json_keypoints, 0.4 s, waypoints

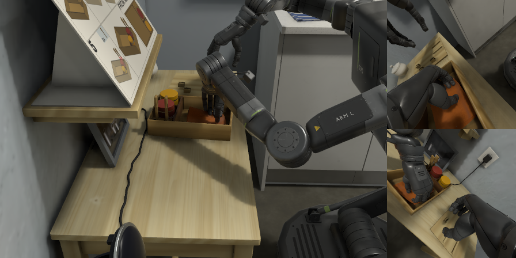R 481 -226 138, 0 0 -100, 98 20 0, 45, tips 15 17 125, 21 77 125, 4 77 125, -12 78 121, -28 80 109. L 504 -77 24, 1 7 -100, 10 99 7, 24, tips 15 -27 124, 21 -66 125, 4 -66 125, -12 -66 122, -28 -69 109. Base. Camera 542 985 641, 3 -85 -53, -100 -4 0
{"right": {"points": [480.9, -225.4, 258.3, 449.1, -232.3, 138.3, 513.0, -218.9, 138.4], "thumb": [15.1, 16.5, 124.6], "index": [21.0, 76.9, 125.5], "middle": [3.9, 76.7, 125.0], "ring": [-12.3, 77.5, 121.4], "little": [-28.0, 79.7, 109.1]}, "left": {"points": [503.4, -84.6, 143.2, 506.6, -54.9, 25.0, 502.1, -98.4, 22.0], "thumb": [14.9, -27.0, 124.3], "index": [21.1, -65.5, 125.0], "middle": [4.1, -66.2, 125.1], "ring": [-12.5, -66.4, 122.0], "little": [-28.0, -69.0, 109.3]}, "base": [0.0, 0.0, 0.000]}

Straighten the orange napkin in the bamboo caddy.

{"right": {"points": [481.1, -225.3, 258.0, 449.2, -232.3, 138.0, 513.2, -218.9, 138.0], "thumb": [14.8, 16.1, 124.5], "index": [20.6, 76.8, 125.5], "middle": [3.9, 76.4, 125.1], "ring": [-12.5, 77.2, 121.4], "little": [-27.9, 79.8, 109.0]}, "left": {"points": [503.2, -84.1, 141.4, 506.3, -53.7, 23.3, 501.8, -98.0, 20.2], "thumb": [14.9, -27.1, 124.3], "index": [21.1, -66.0, 125.2], "middle": [4.0, -67.0, 125.4], "ring": [-12.5, -66.5, 122.0], "little": [-27.9, -69.2, 109.3]}}
